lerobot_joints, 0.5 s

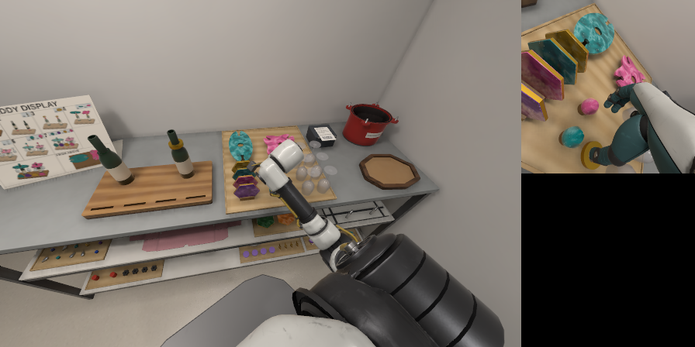R joints 8 27 124 4 -98 26, 426 -384 101, -6 -16 -99, 92 -39 0, 66, tips 15 6 125, 24 87 125, 6 87 125, -10 40 66, -22 39 59. Torso joints 323. Base. Head -35 45. Camera 83 -51 622, 54 -40 -74, -57 -82 3
{"j1.pos": 8.0, "j2.pos": 27.4, "j3.pos": 123.7, "j4.pos": 3.5, "j5.pos": -97.9, "j6.pos": 26.1, "grip.pos": 68, "thumb_x.pos": 15.3, "thumb_y.pos": 6.4, "thumb_z.pos": 124.8, "index_x.pos": 23.7, "index_y.pos": 87.0, "index_z.pos": 125.5, "middle_x.pos": 6.2, "middle_y.pos": 87.2, "middle_z.pos": 125.1, "ring_x.pos": -10.0, "ring_y.pos": 39.8, "ring_z.pos": 66.0, "little_x.pos": -21.5, "little_y.pos": 38.8, "little_z.pos": 59.5, "t1.pos": 322.6, "forward.pos": 0.0, "left.pos": 0.0, "turn_left.pos": 0.0, "pan.pos": -34.8, "tilt.pos": 44.9}

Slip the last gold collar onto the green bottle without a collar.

{"j1.pos": -4.3, "j2.pos": 37.0, "j3.pos": 123.7, "j4.pos": 4.0, "j5.pos": -92.9, "j6.pos": 45.0, "grip.pos": 69, "thumb_x.pos": 15.4, "thumb_y.pos": 6.2, "thumb_z.pos": 124.8, "index_x.pos": 23.7, "index_y.pos": 87.2, "index_z.pos": 125.5, "middle_x.pos": 6.1, "middle_y.pos": 87.8, "middle_z.pos": 125.9, "ring_x.pos": -10.0, "ring_y.pos": 39.9, "ring_z.pos": 65.8, "little_x.pos": -21.3, "little_y.pos": 38.7, "little_z.pos": 59.5, "t1.pos": 322.6, "forward.pos": 0.2, "left.pos": -0.1, "turn_left.pos": 0.0, "pan.pos": -34.8, "tilt.pos": 44.9}
